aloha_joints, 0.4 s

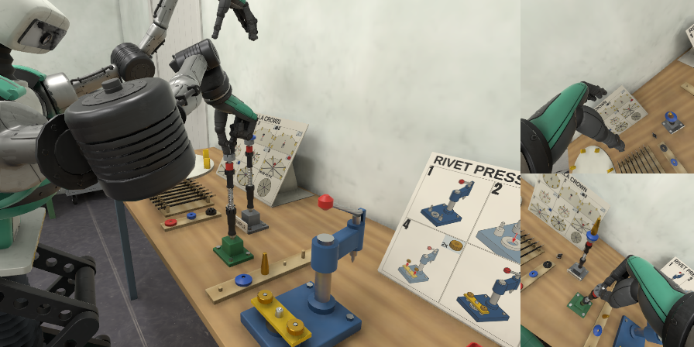R joints 108 55 -81 121 -101 71 -125, 480 -84 280, -5 16 -99, 96 29 0, 0, tips 15 35 124, 17 53 126, 7 43 67, -10 40 60, -21 40 53. L joints 113 12 -31 58 37 -115 21, 599 157 534, 0 0 -100, -100 0 0, 96, tips 15 12 123, 21 -106 124, 4 -106 125, -13 -107 122, -28 -104 102. Torso joints 210. Base. Camera 211 -779 468, 42 85 -32, 90 -45 -1
[1.973, 0.201, -0.538, 1.016, 0.640, -2.014, 0.364, 1.00, 0.015, 0.012, 0.123, 0.021, -0.106, 0.124, 0.004, -0.106, 0.125, -0.013, -0.107, 0.122, -0.028, -0.104, 0.102, 1.890, 0.967, -1.410, 2.113, -1.755, 1.242, -2.174, 0.00, 0.015, 0.035, 0.124, 0.017, 0.053, 0.126, 0.007, 0.043, 0.067, -0.010, 0.040, 0.060, -0.021, 0.040, 0.053, 0.210, 0.000, 0.000, 0.000]

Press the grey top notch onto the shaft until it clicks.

[1.976, 0.198, -0.540, 1.003, 0.638, -2.007, 0.361, 1.00, 0.015, 0.012, 0.123, 0.021, -0.106, 0.124, 0.004, -0.106, 0.125, -0.013, -0.107, 0.122, -0.028, -0.104, 0.102, 1.865, 0.974, -1.426, 2.125, -1.779, 1.223, -2.169, 0.00, 0.015, 0.038, 0.124, 0.016, 0.049, 0.125, 0.006, 0.044, 0.069, -0.010, 0.041, 0.061, -0.021, 0.040, 0.055, 0.210, 0.000, 0.000, 0.000]
